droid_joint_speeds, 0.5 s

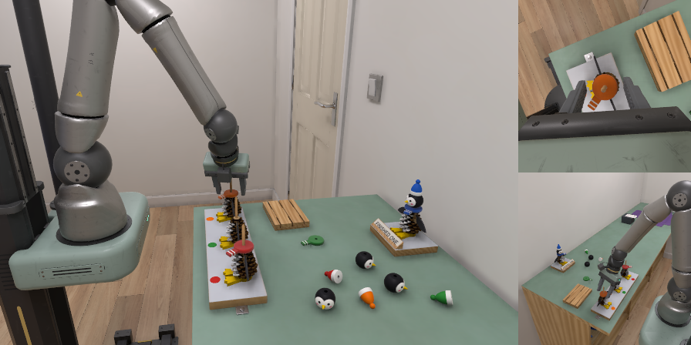R joints -2 9 -3 142 51 33 61, 374 92 106, 12 42 -90, 96 -28 0, 58. Torso joints 481. Base. Camera 303 -783 485, 16 92 -35, 99 -17 0

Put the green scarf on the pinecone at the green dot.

[0.15, -0.07, -0.17, -0.11, -0.21, 0.18, 0.15, 0.44, 0.000, 0.000, 0.000, 0.000]
